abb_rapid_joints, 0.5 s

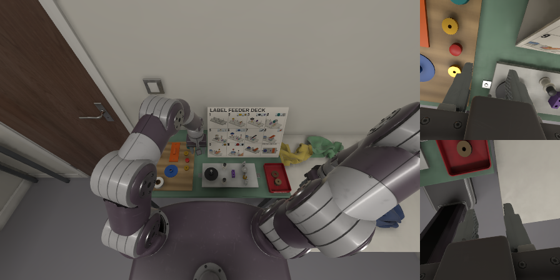R joints 53 0 39 117 1 23 -54, 225 -405 1045, 1 0 -100, 1 -100 0, 39. L joints -18 28 44 77 1 31 17, 448 62 961, 0 -1 -100, 0 -100 1, 48. Torso joints 820. Base. Head 0 55. Camera 14 -2 1685, 57 0 -82, 0 -100 0
T_ROB_R: MoveAbsJ [52.9,0.4,38.9,117.1,0.5,23.1,-53.8], vmax, fine, tool0;
T_ROB_R: g_MoveTo 38.6;
T_ROB_L: MoveAbsJ [-17.7,28.2,43.9,76.8,0.8,30.9,16.9], vmax, fine, tool0;
T_ROB_L: g_MoveTo 48.2;
Set_torso [819.9];
Set_base [0.0,0.0,0.0];
Set_head [0.0,55.0];

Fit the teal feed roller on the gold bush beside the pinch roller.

T_ROB_R: MoveAbsJ [53.0,0.4,38.9,117.1,0.5,23.1,-53.8], vmax, fine, tool0;
T_ROB_L: MoveAbsJ [-8.1,46.7,36.3,60.0,0.2,36.5,7.9], vmax, fine, tool0;
Set_base [0.1,0.0,0.0];
Set_head [0.1,55.0];
